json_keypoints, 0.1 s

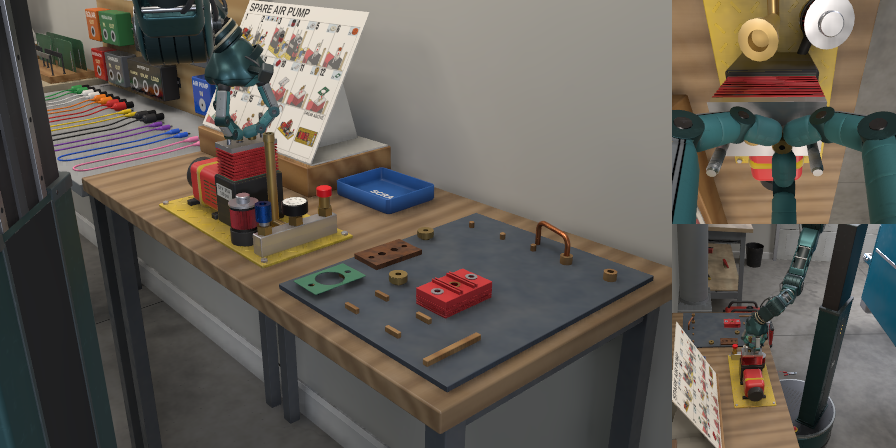R 59 522 147, 0 0 -100, -99 -15 0, 10, tips 0 -11 136, 8 4 136, -18 10 136. Base. Camera 253 -648 468, -3 93 -38, 100 2 -3
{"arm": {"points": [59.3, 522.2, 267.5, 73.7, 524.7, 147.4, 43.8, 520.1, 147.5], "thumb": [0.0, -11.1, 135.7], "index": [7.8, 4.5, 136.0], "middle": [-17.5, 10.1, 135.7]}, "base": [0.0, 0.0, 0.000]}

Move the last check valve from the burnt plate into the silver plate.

{"arm": {"points": [59.0, 521.4, 264.3, 68.3, 523.2, 144.3, 48.5, 520.1, 144.3], "thumb": [0.0, -10.8, 134.7], "index": [5.7, 3.4, 134.7], "middle": [-15.3, 8.0, 134.4]}}
